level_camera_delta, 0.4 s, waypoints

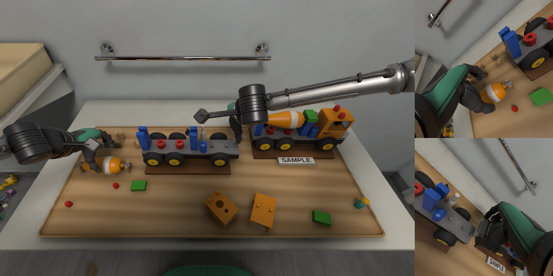R 87 420 376, 13 99 3, -8 -1 100, 31, tips 14 15 124, 14 78 125, 7 45 63, -10 43 56, -22 42 51. L -314 464 316, 0 100 0, -2 0 -100, 74, tips 15 -2 125, 24 -91 125, 6 -92 126, -10 -41 66, -22 -39 60. Base. Head 0 43. Camera 1291, 0 77 64, 100 0 0

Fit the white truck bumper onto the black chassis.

R508518492499509499485t502532492i504469491m500500501r500500500l501500500 L500500500500501500501t500500500m500500500r500500499l500500500 B500499500 E500500
